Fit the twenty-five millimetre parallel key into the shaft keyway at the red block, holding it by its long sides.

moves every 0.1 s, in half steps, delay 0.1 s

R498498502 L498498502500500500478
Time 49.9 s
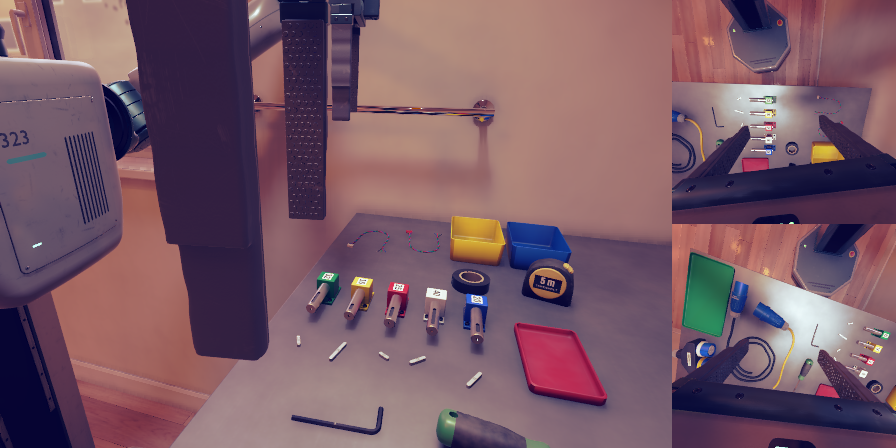C521 R495524292500600500513500599128e434472235 L506515402500600500512500599128e481463482

L504504488500496500500
L513514466500490500460
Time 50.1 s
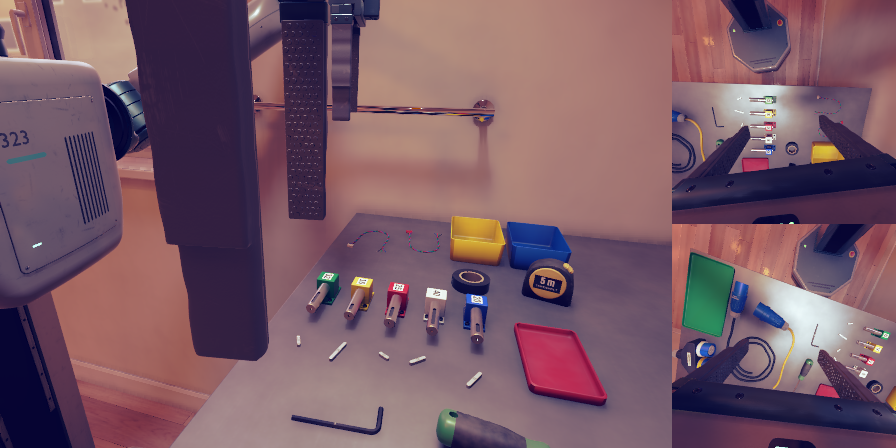C521 R495524292500600500513500599128e434472235 L506515402500600500512500599128e481463482

L526532435500482500460
L539550407500476500460
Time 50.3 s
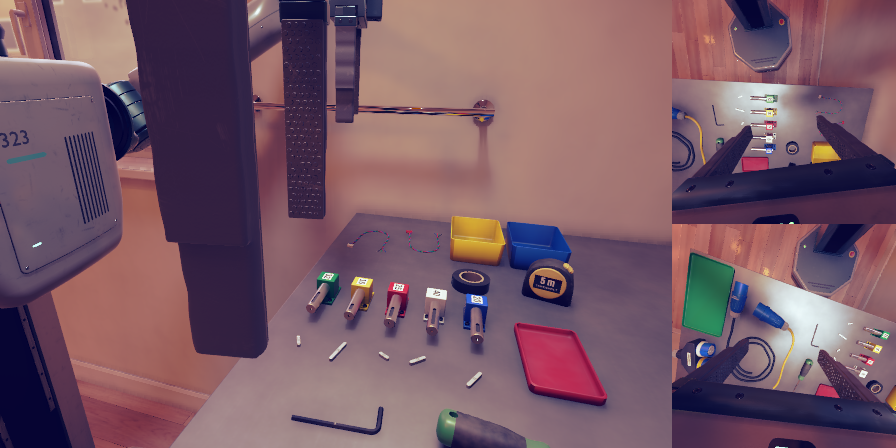C521 R495523292500600500513500599128e434472235 L507517400500600500509500600104e482463481

L547568389500474500471e549512395
L549580385500474498460
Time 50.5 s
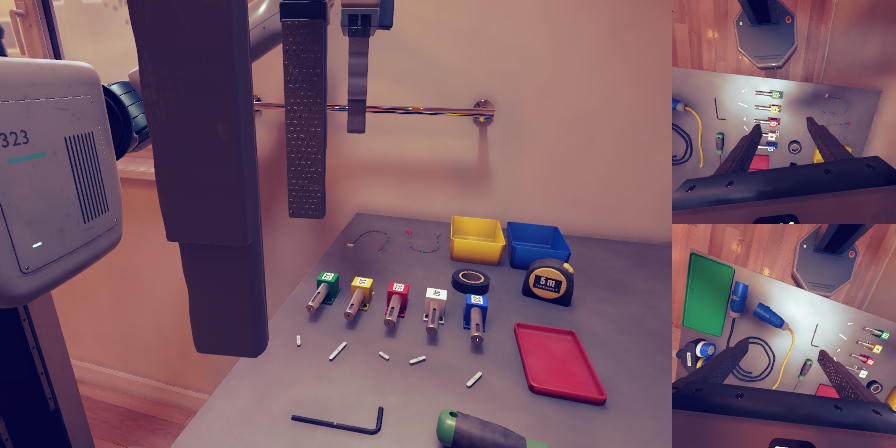C521 R496524292500600500513500599128e434472235 L512522390499600500501500600060e487464471

L547590387498474498478
L545596393498472498473
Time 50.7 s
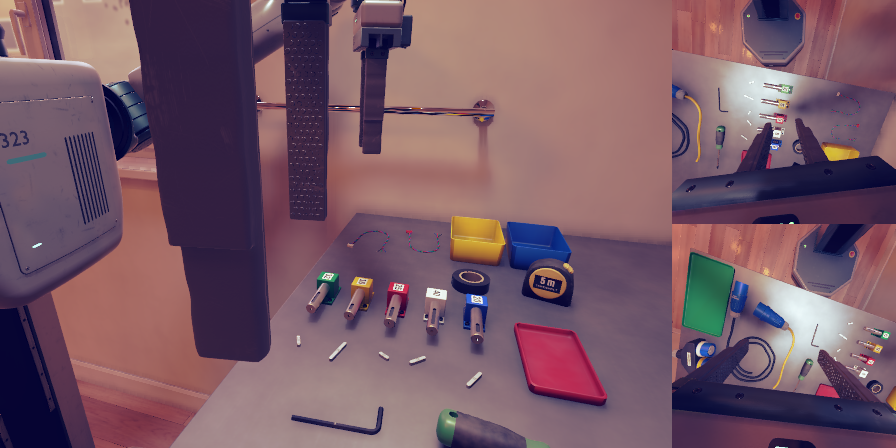C521 R496524292500600500513500599128e434472235 L516529381499600501494499600038e491465462

L543604399498472498500
L543610403498472498500e541550397
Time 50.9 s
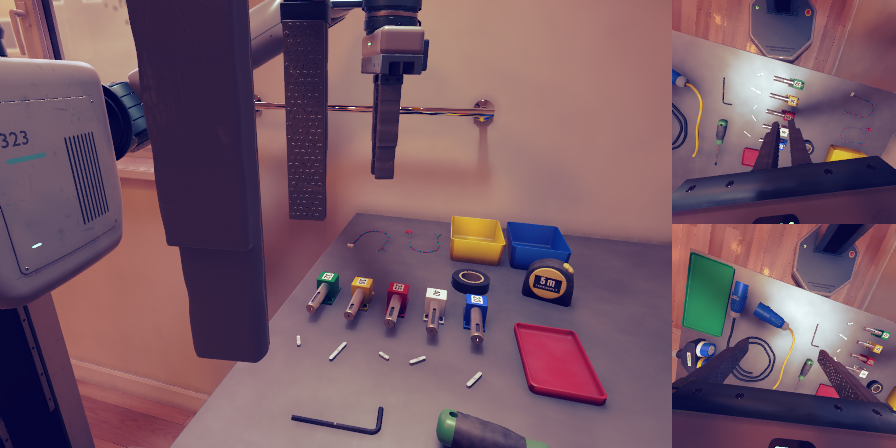C521 R495524292500600500513500599128e434472235 L520537372499600501486499599015e495469454

L539616407498472498500
L539620413498472498500
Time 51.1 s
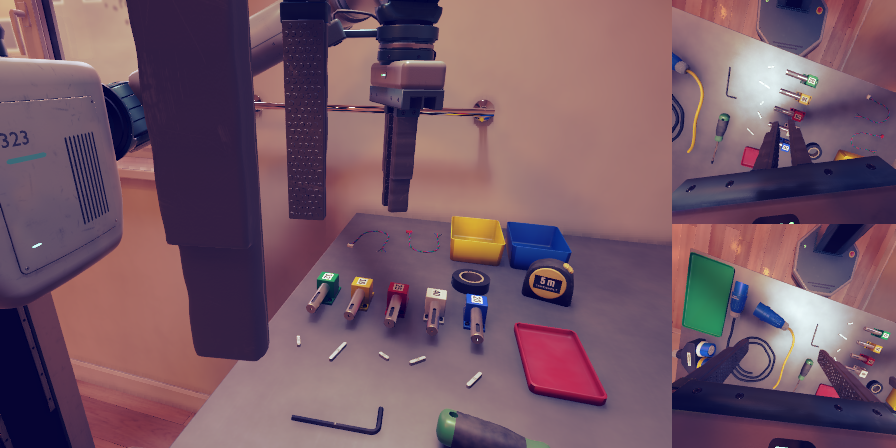C521 R496524292500600500513500599128e434471235 L523546365499600501478499598015e498473446

L534624421498472498500
L532630429498474498500
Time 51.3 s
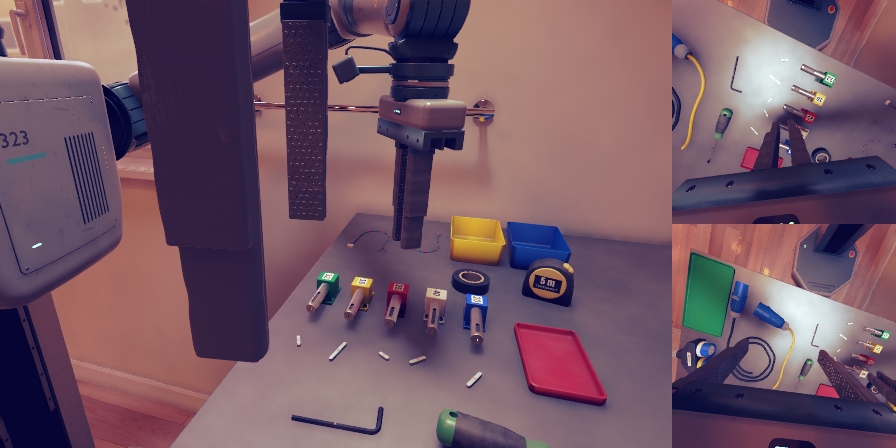C521 R495524292500600500513500599128e434471235 L526556358499600501471499596015e501478438

L526626443498476498500e524572429
L519616457498480498500
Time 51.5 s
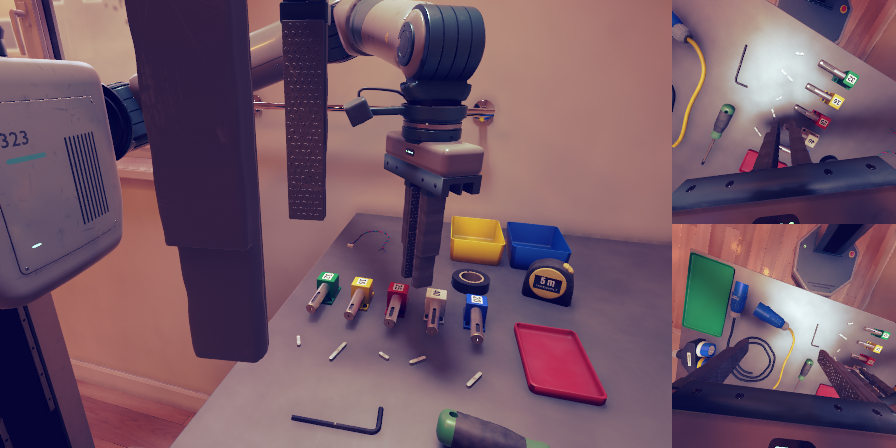C521 R495524292500600500513500599128e434471235 L529564354499600501466499594015e502481435

L511594472498484498500
L504572486
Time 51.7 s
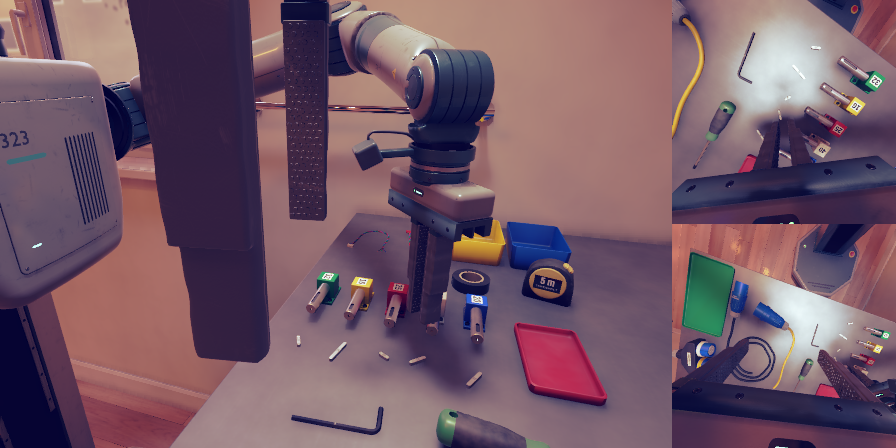C521 R496524292500600500513500599128e434471235 L530573350499600500460499592015e504486430

L502548496
hold
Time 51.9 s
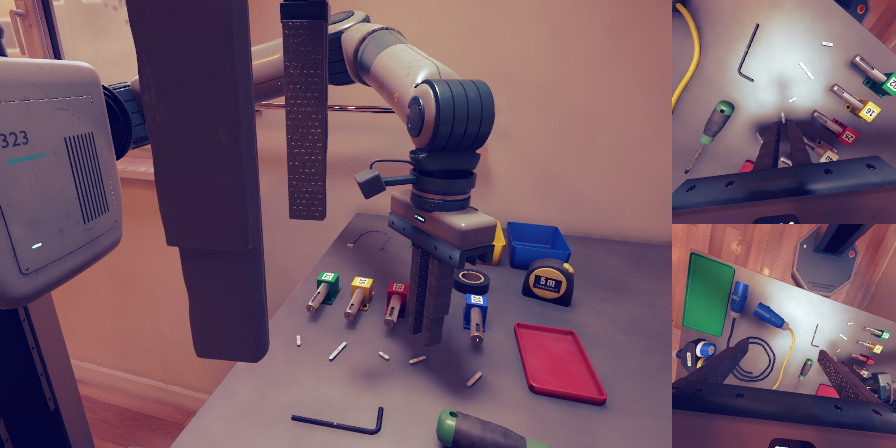C521 R495524292500600500513500599128e434471235 L531580349500600500458500591015e505491428

hold
hold
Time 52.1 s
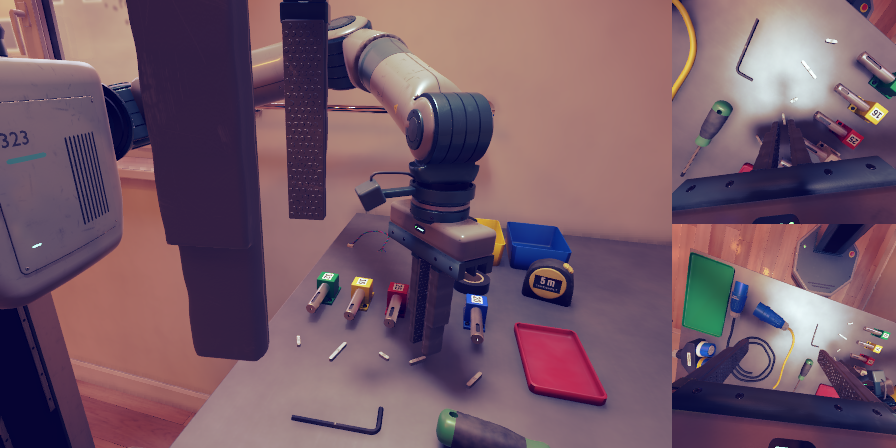C521 R496524292500600500513500599128e434471235 L531581349500600500458500591015e505492428

hold
hold
L498498502
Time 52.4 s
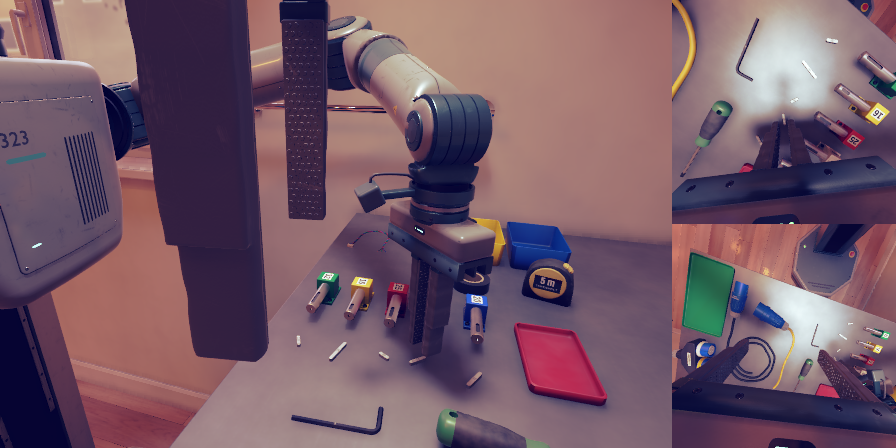C521 R496524292500600500513500599128e434471235 L531581349500600500458500591015e505492428

hold
L496496504
hold
L496496504
hold
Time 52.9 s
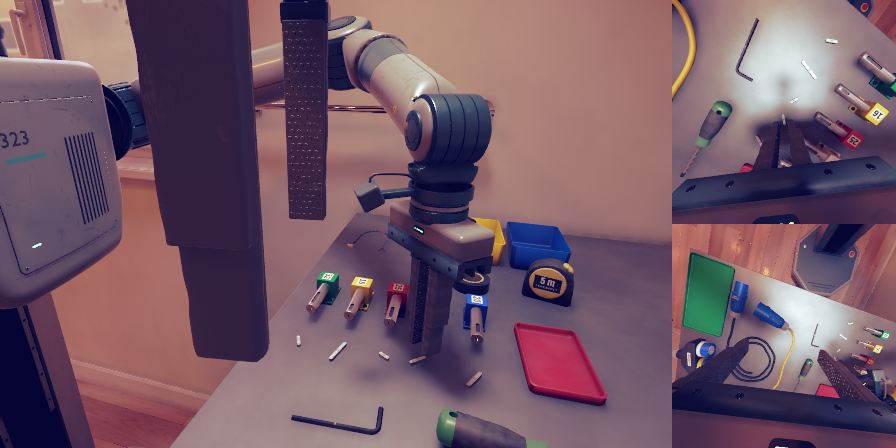C521 R496524292500600500513500599128e434471235 L531581349500600500458500591015e505492428

hold
L498510502
L498520502
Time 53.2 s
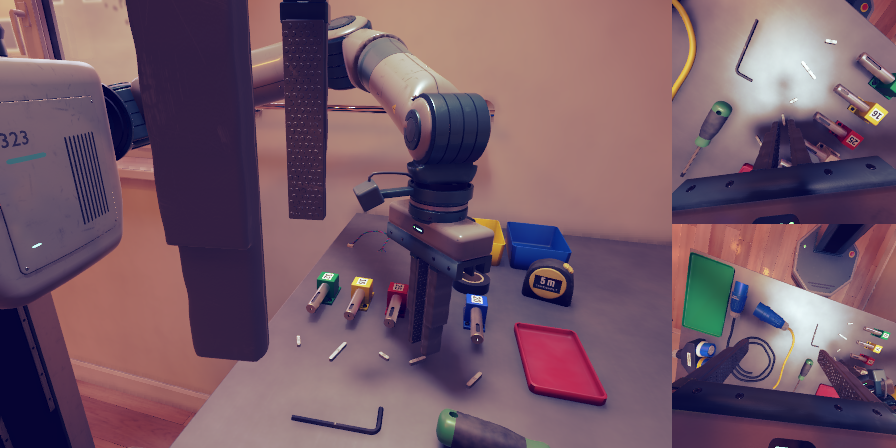C521 R496524292500600500513500599128e434471235 L531581349500600500458500591015e505492428

L498526504500498500500
L498524502
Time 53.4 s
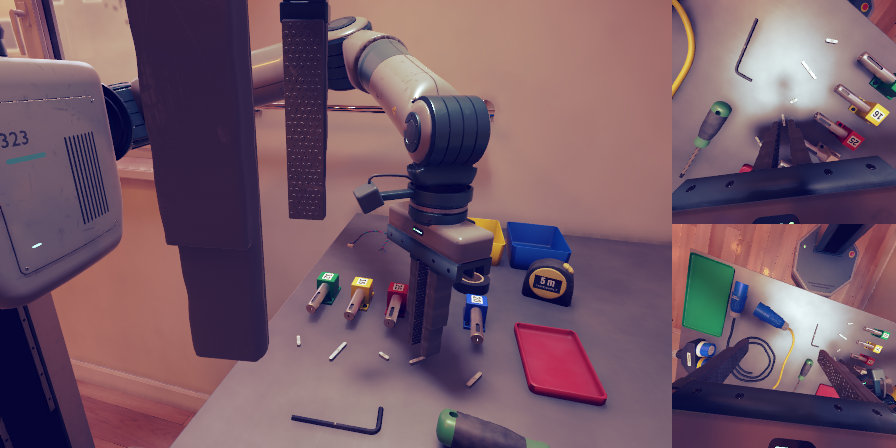C521 R495524292500600500513500599128e434471235 L531583349500600500458500591015e506493428

L498518502
L498512502
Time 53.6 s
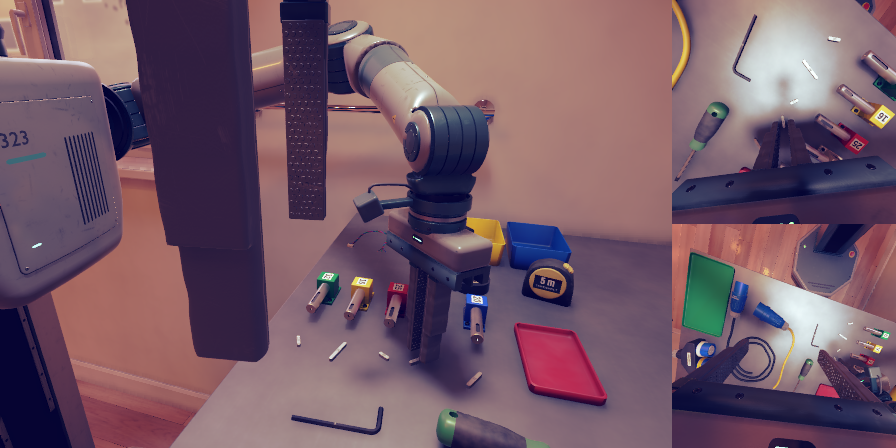C521 R496524292500600500513500599128e434471235 L531585349500600500457500590015e506494428

hold
hold
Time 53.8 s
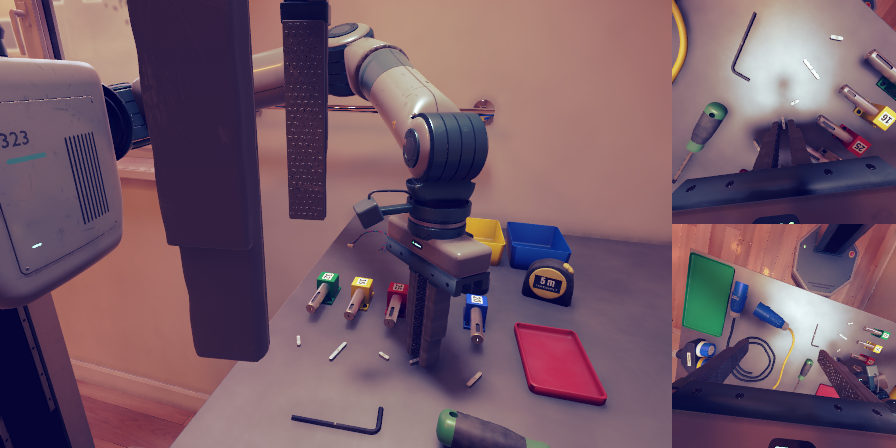C521 R496524292500600500513500599128e434471235 L531586349500600500457500590015e506495427

hold
hold
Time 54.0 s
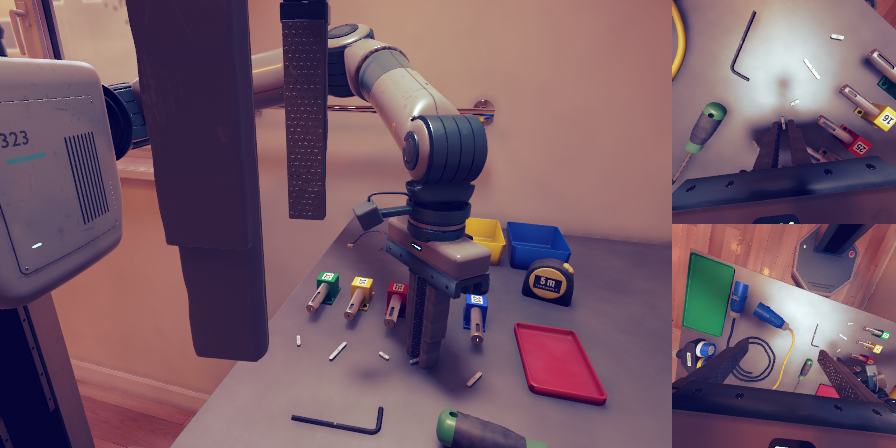C521 R495524292500600500513500599128e434471235 L531586349500600500457500590015e506495427

L498498502500500500484
hold
hold
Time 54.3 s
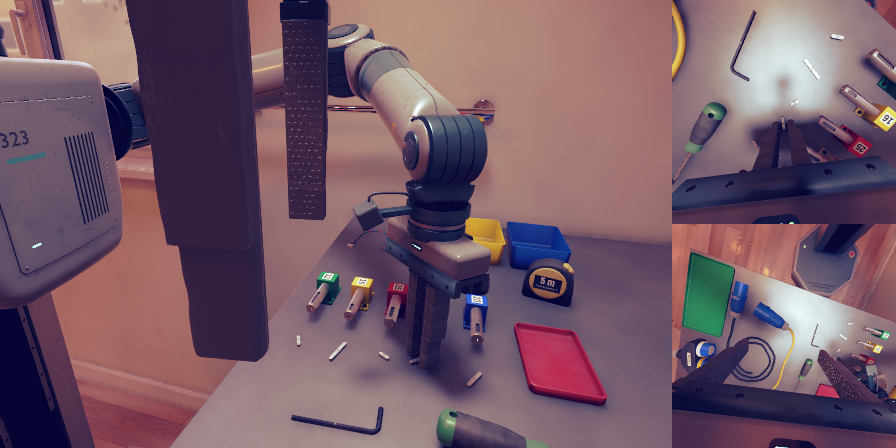C521 R495524292500600500513500599128e434471235 L531586349500600500457500590004e506495427

hold
L498492502502498498500
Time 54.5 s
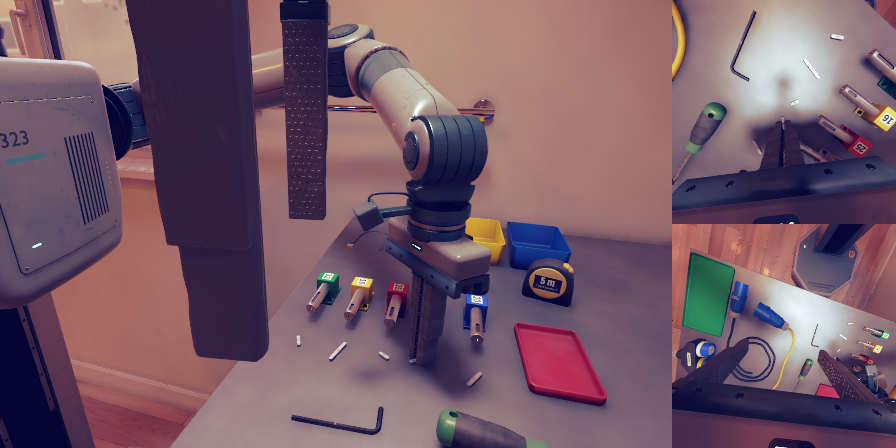C521 R496524292500600500513500599128e434471235 L531586349500600500457500590004e506495427

L498480502502494498500
L498460504504482494500
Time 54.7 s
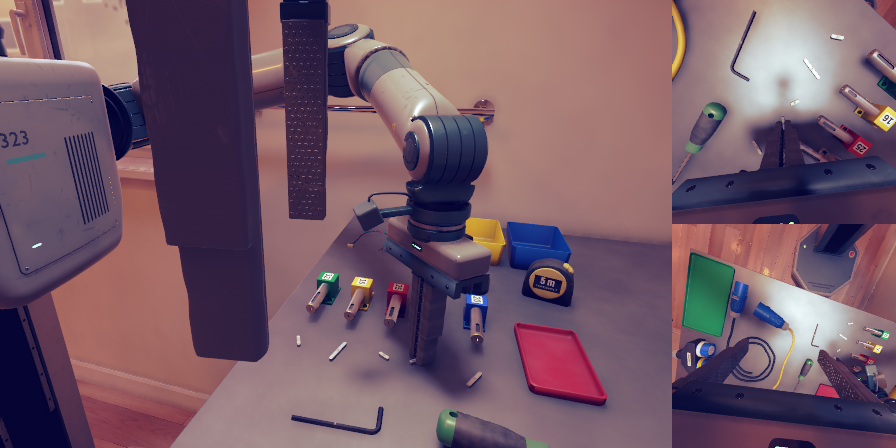C521 R496524292500600500513500599128e434471235 L531586349500600500457500590004e506494427

L498440506508464492500
L493430520512446488500e477432477
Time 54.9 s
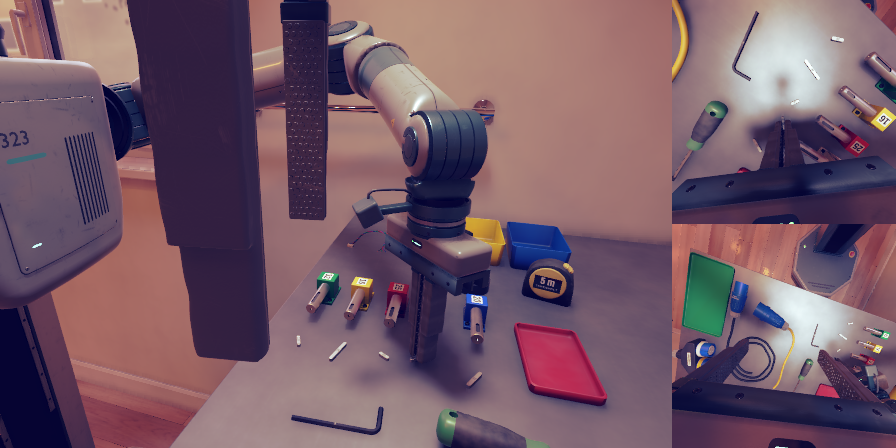C521 R496524292500600500513500599128e434471235 L531584349501600501454499589004e506493427

L485428538518430485500
L476440559521422483500
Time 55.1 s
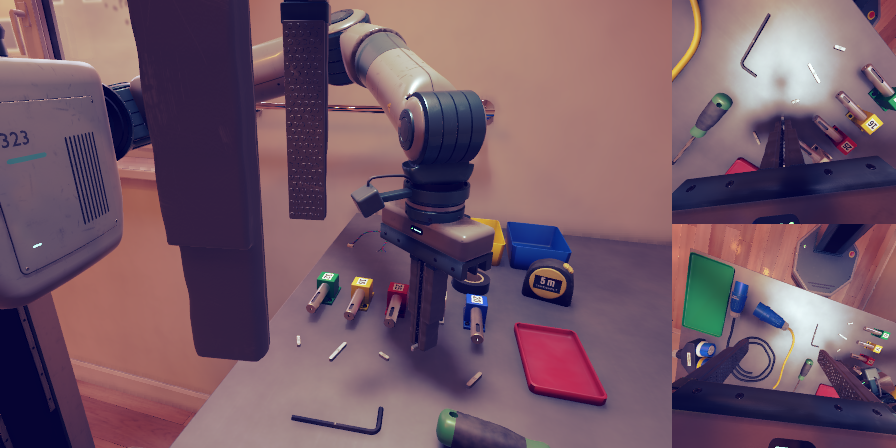C521 R496524292500600500513500599128e434471235 L530578350504600505440498580004e503484425

L470462579521418481500
L469486585519424483500
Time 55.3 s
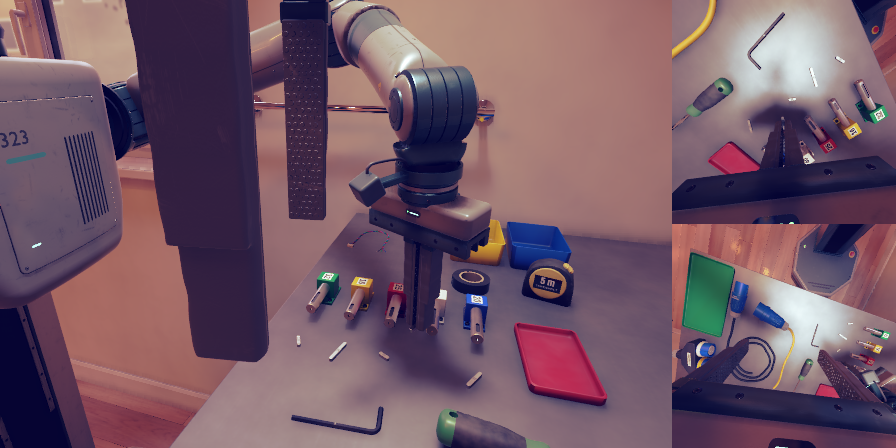C521 R495524292500600500513500599128e434471235 L528573355507599512424497564004e500478425

L472504577516436486500
L478516559512452490500
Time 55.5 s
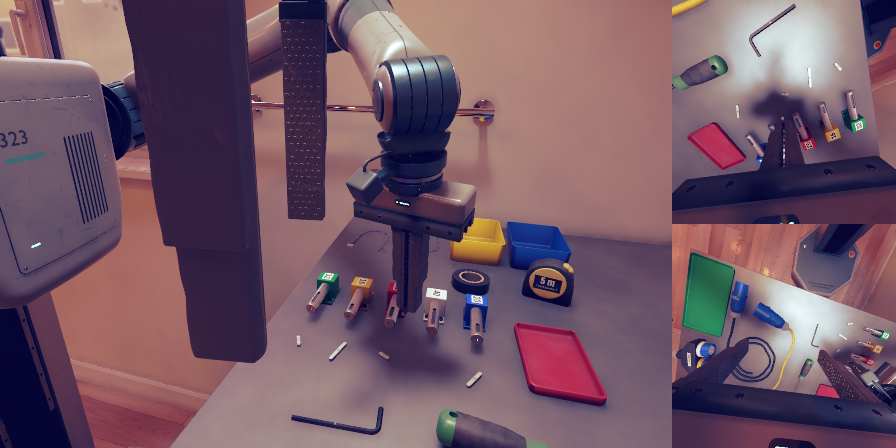C521 R495524292500600500513500599128e434471235 L526572361509598519412499547004e499475426

L485522540508470494500
L489520522504484496500
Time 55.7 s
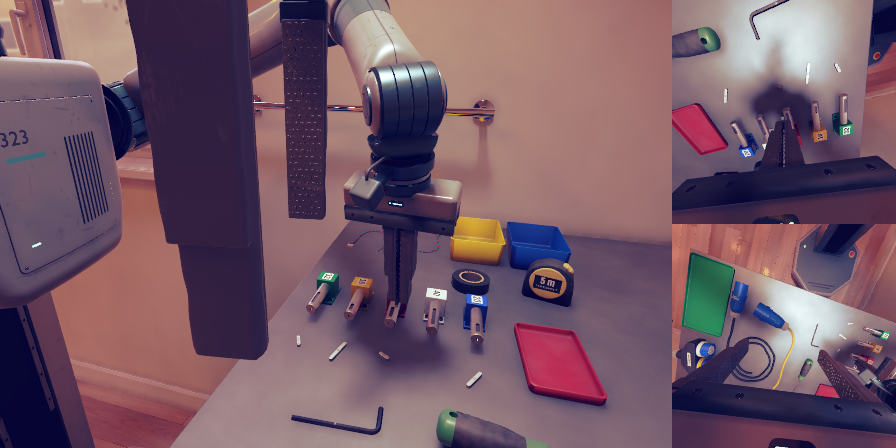C521 R495524292500600500513500599128e434471235 L525573365508597523407499537004e498474426

L494514512
hold
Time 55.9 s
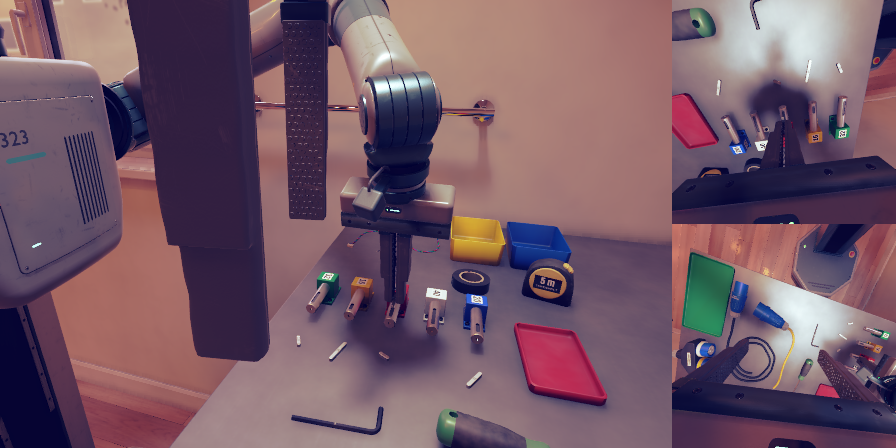C521 R496524292500600500513500599128e434471235 L524575367508597525405500531004e499474426

L498500504500498500500
hold
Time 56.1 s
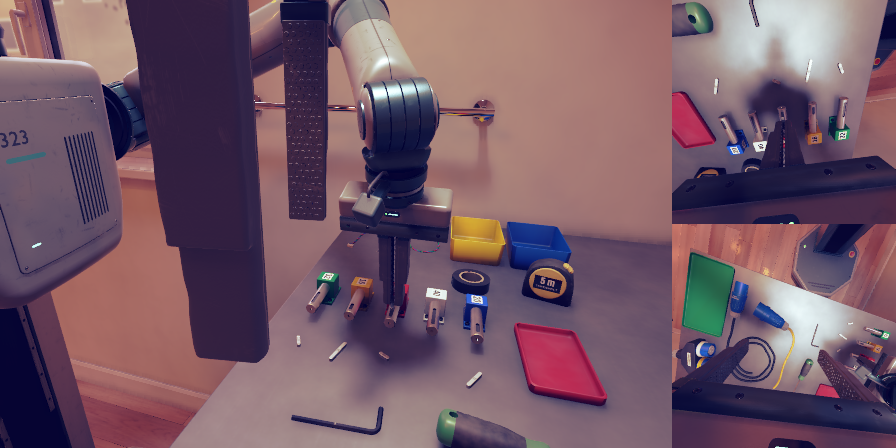C521 R496524292500600500513500599128e434471235 L523576368508596525405500530004e499474426

L498498502
hold
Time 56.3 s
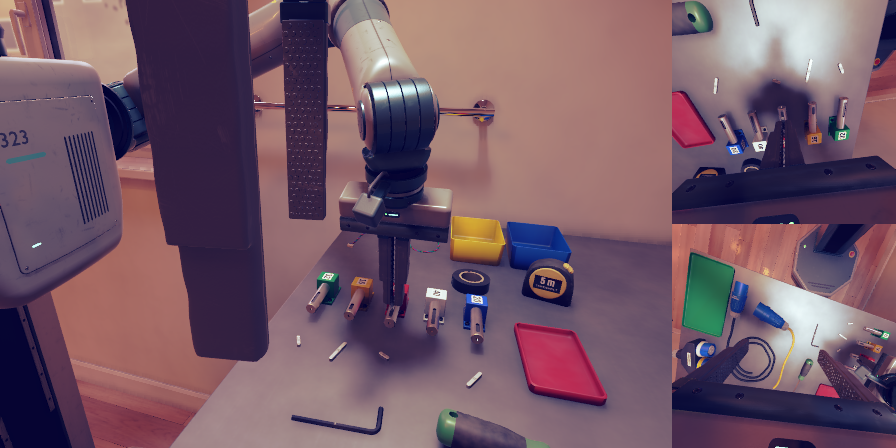C521 R495524292500600500513500599128e434471235 L523576368508596525404500530004e499474426

L498502500
L498506500498500500500
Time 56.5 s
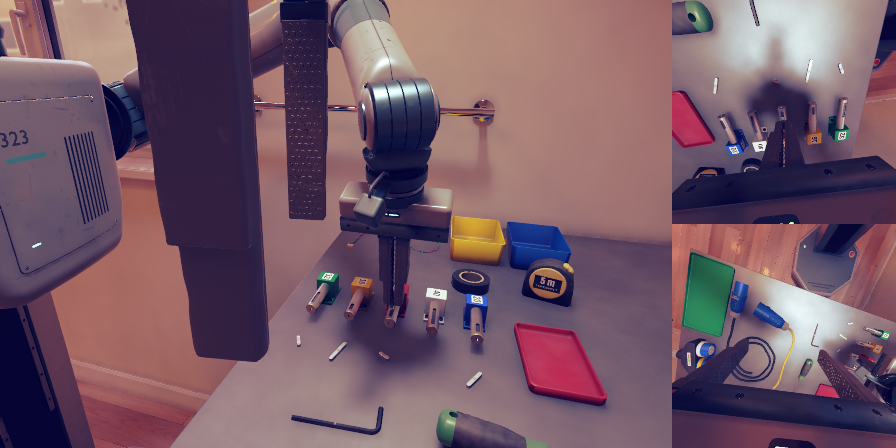C521 R496524292500600500513500599128e434471235 L523576368508596525404500530004e499474426

L498508500
L498508502
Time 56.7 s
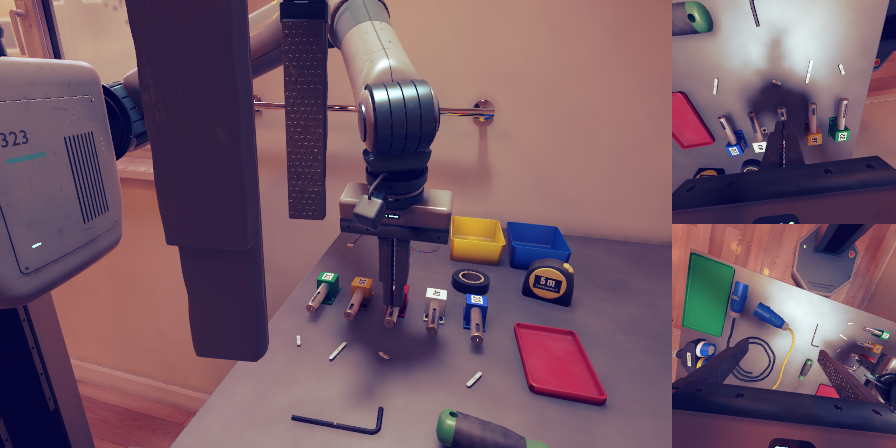C521 R495524292500600500513500599128e434471235 L523577367508597525404500530004e499475426

L496506500
hold
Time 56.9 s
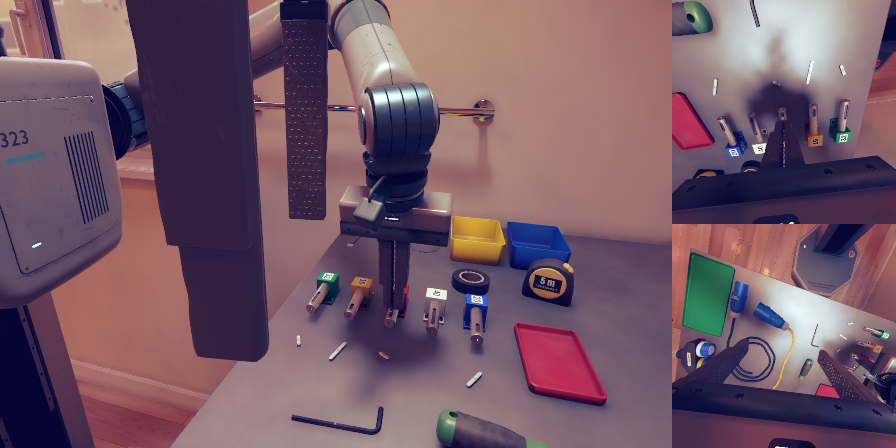C521 R496524292500600500513500599128e434471235 L523577367508597525404500530004e499475426

L496500498
L496500496
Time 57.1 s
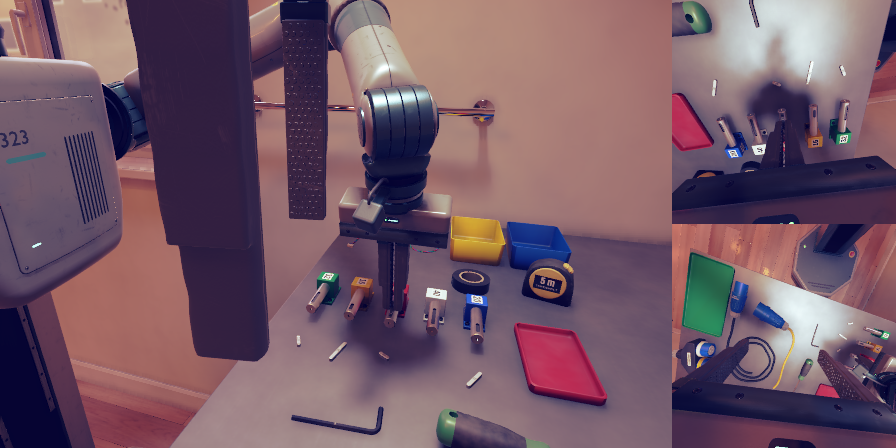C521 R495524292500600500513500599128e434471235 L523578367508597525404500530004e499476425

L496500496
L496498496
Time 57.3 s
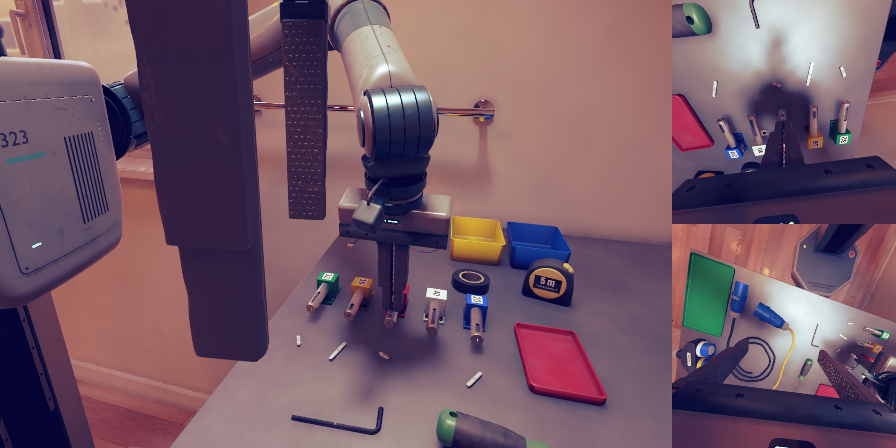C521 R495524292500600500513500599128e434471235 L523578367508597525404500530004e499476425

L496498498
hold
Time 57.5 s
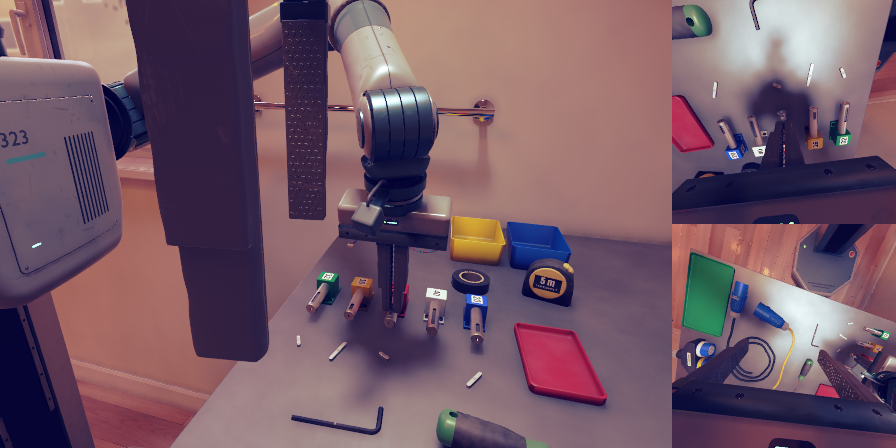C521 R496524292500600500513500599128e434471235 L523578366508597525404500530004e499476425

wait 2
L498498500490500504500e503504518
L498500500480500507500
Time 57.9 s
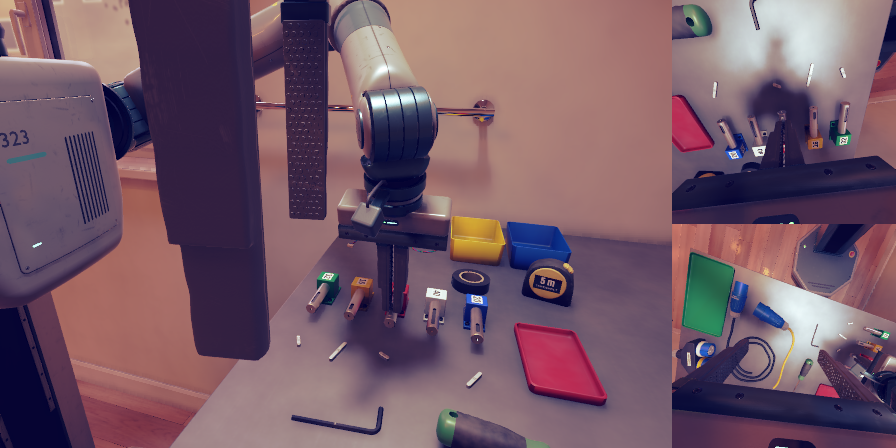C521 R496524292500600500513500599128e434471235 L523578366508597525404500529004e499476425

L498502500472500509500
L498502500470500509500
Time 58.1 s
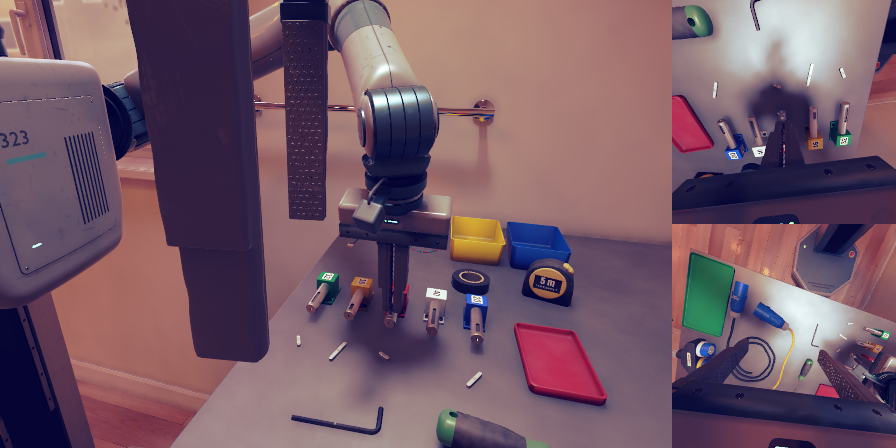C521 R495524292500600500513500599128e434472235 L523578367506598520404500529004e500476430

L498502502472500509500
L498502502474500509500
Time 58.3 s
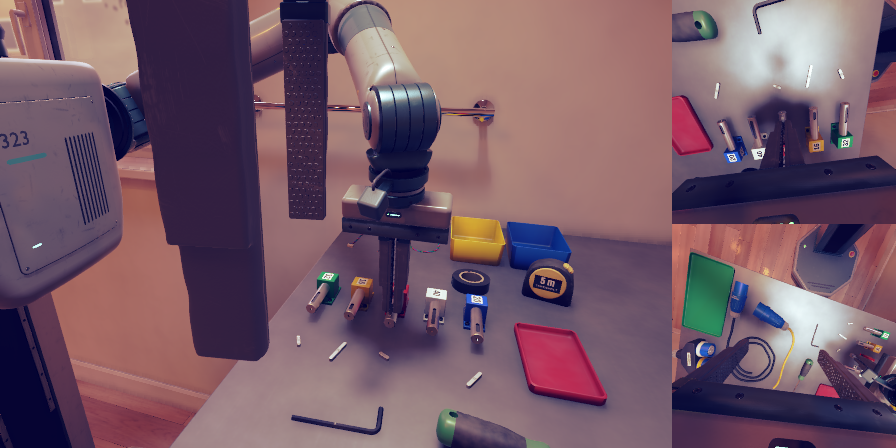C521 R496524292500600500513500599128e434472235 L523578367503599512404500529004e501478436

L498502502480500507500
L498502502486500506500
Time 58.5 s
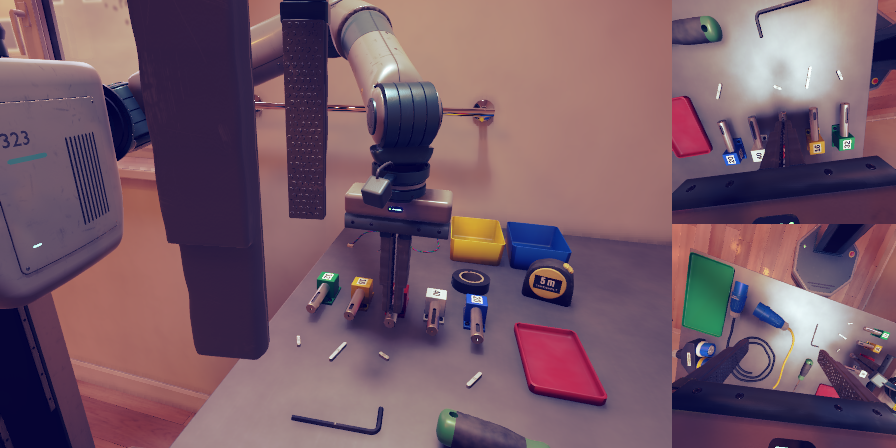C521 R495524292500600500513500599128e434472235 L523579367502600506404500530004e501478438

L498502502492500502500
L498504502
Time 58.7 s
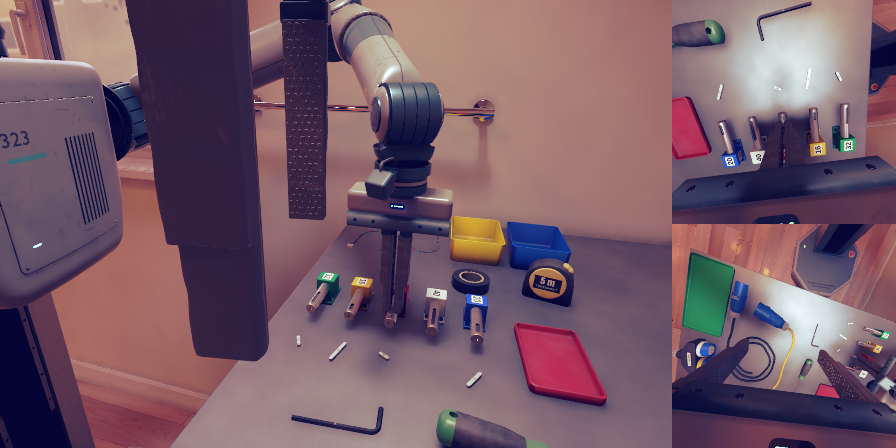C521 R495524292500600500513500599128e434472235 L523579367500600501404499530004e502480443

hold
R498498502
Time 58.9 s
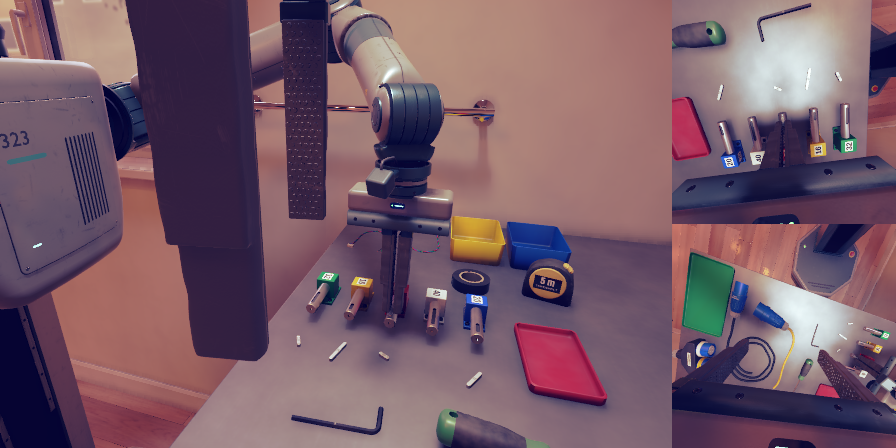C521 R495524292500600500513500599128e434472235 L523579367500600500404500530004e502480443

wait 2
L498500502
L498498502500500500510
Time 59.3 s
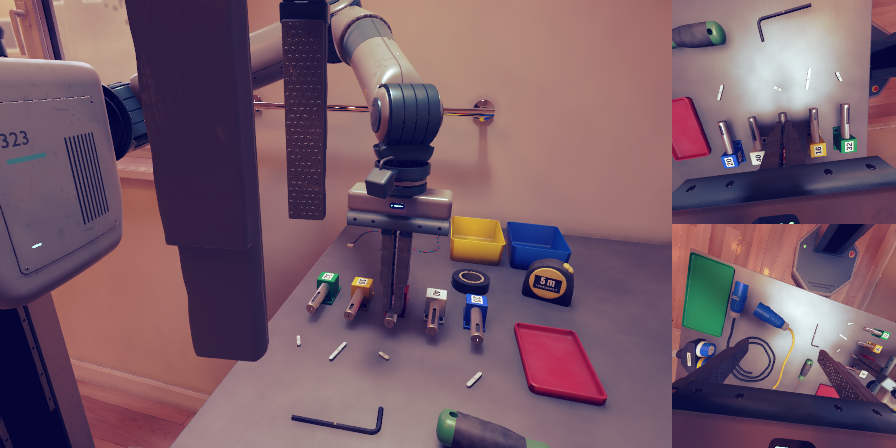C521 R495524292500600500513500599128e434472235 L523579367500600500404500530004e502480443

hold
L498496502
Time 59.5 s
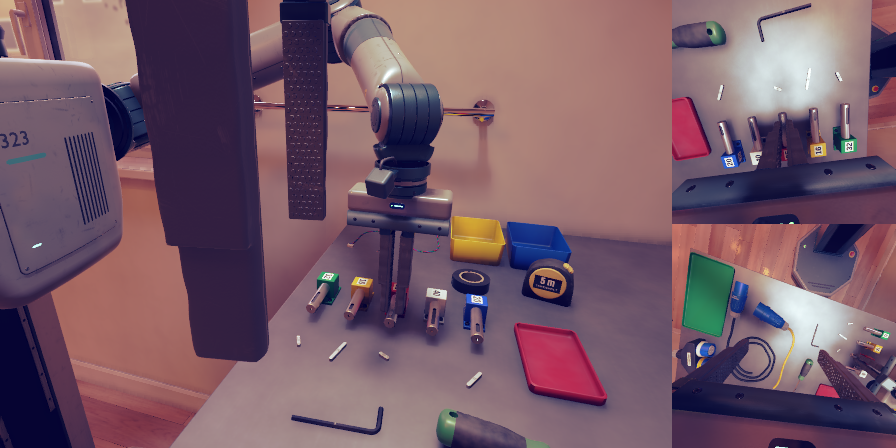C521 R496524292500600500513500599128e434472235 L523579367500600500404500530014e502480443

L498486502
L498474502500500500506
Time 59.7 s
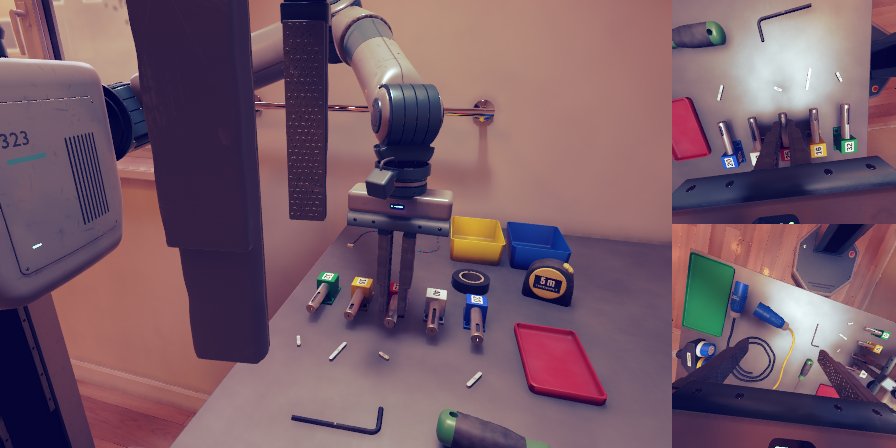C521 R496524292500600500513500599128e434472235 L523579366500600500404500530014e502480443

L498452502
L500432502500500500530
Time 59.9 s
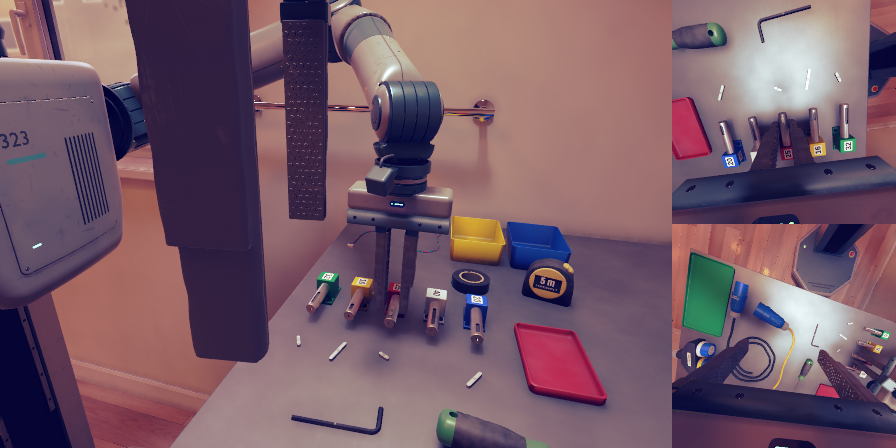C521 R496524292500600500513500599128e434472235 L523578366500600500404500530020e501480443

L500414502e482460507
L498404504500500500521e480456507
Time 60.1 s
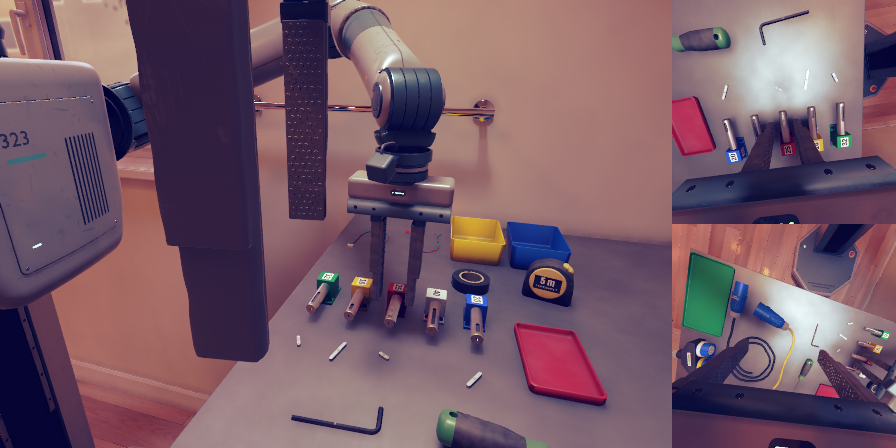C521 R496524292500600500513500599128e434472235 L523572366500600500404500530050e500476444

L498410502e480458505
L498426502e484468504
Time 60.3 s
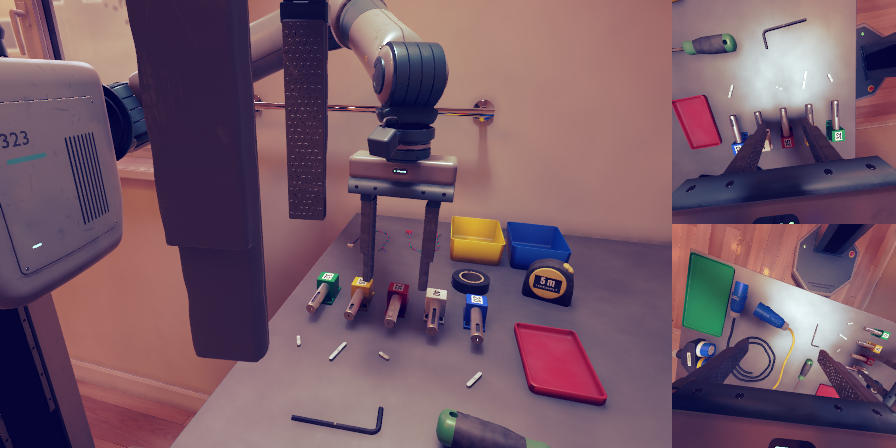C521 R495524292500600500513500599128e434471235 L523564367500600500405500530070e498472445

L498452502
hold
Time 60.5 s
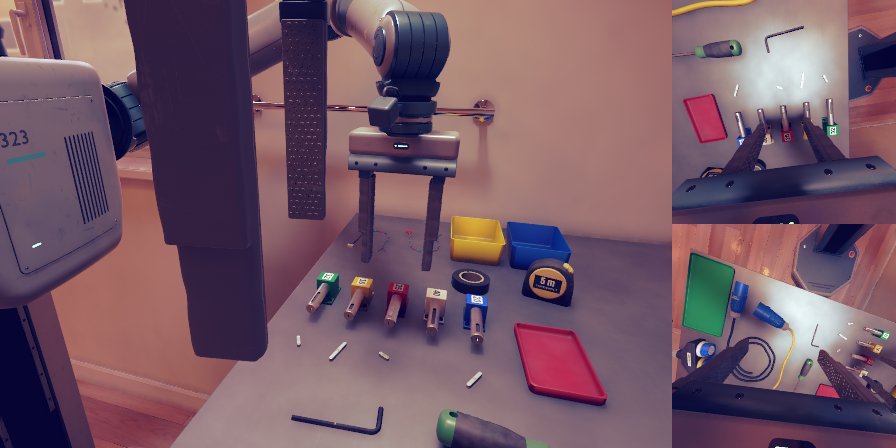C521 R495524292500600500513500599128e434471235 L523560367500600500404500530070e497471445

hold
hold
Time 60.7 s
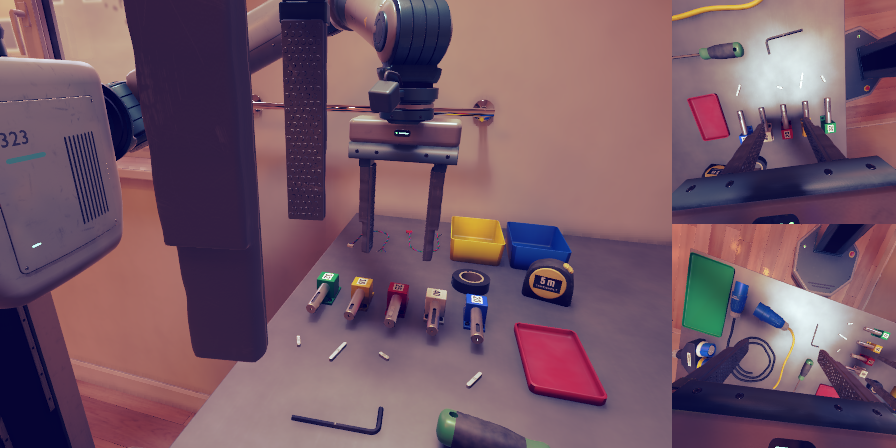C521 R495524292500600500513500599128e434472235 L523557366500600500405500530070e496469445

hold
hold
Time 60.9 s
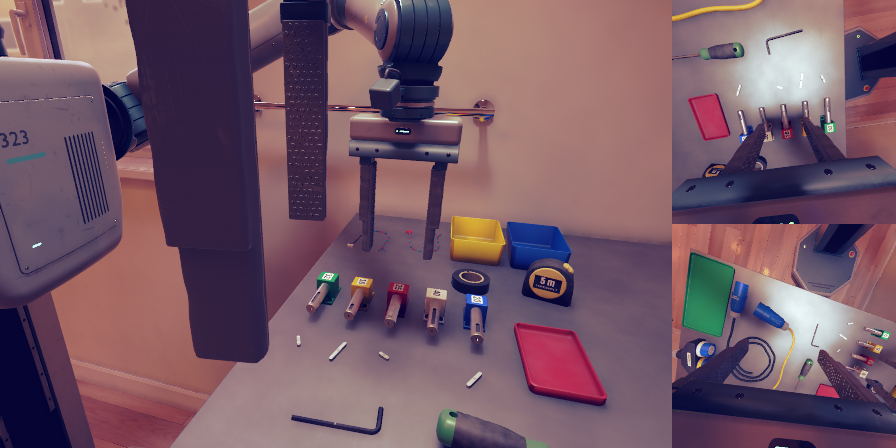C521 R496524292500600500513500599128e434472235 L523557366500600500405500530070e496469445

hold
hold
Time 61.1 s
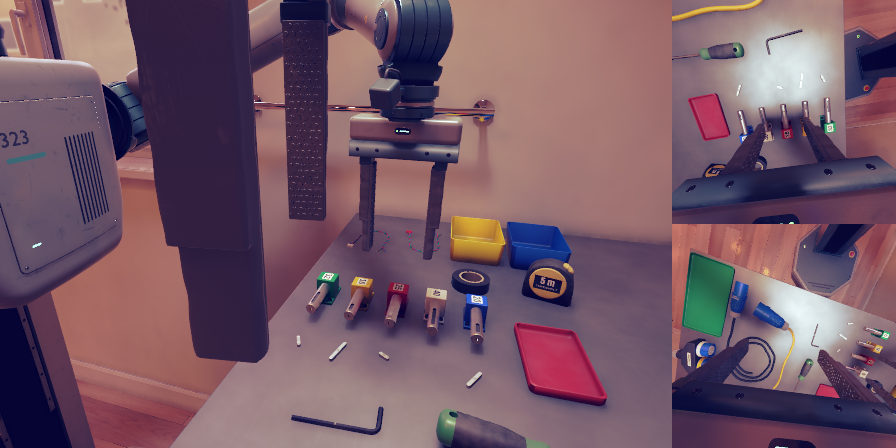C521 R495524292500600500513500599128e434471235 L523557366500600500405500530070e496469445

hold
hold
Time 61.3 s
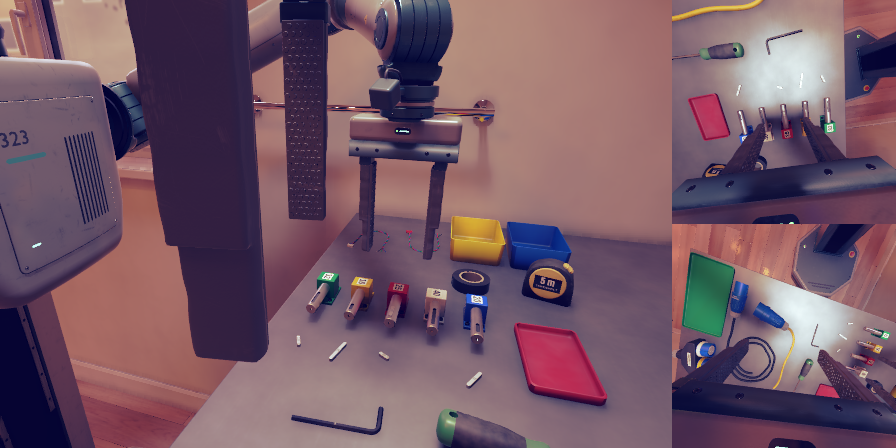C521 R495524292500600500513500599128e434471235 L523557366500600500405500530070e496469445

hold
hold
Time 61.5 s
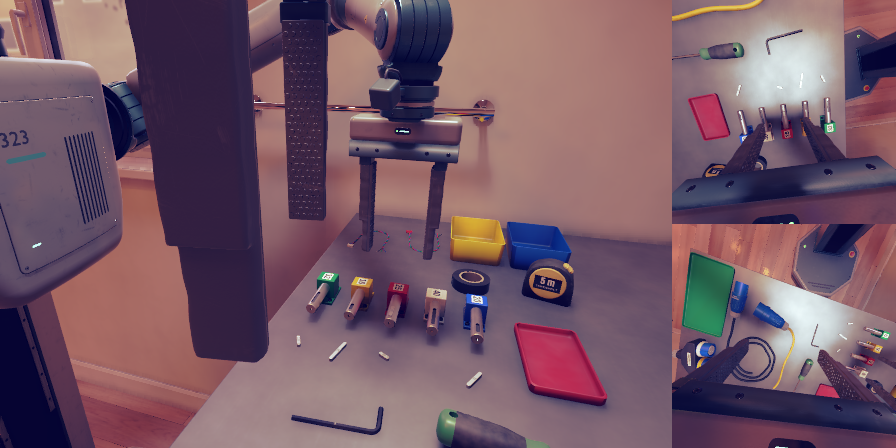C521 R495524292500600500513500599128e434471235 L523557366500600500405500530070e496469445

done
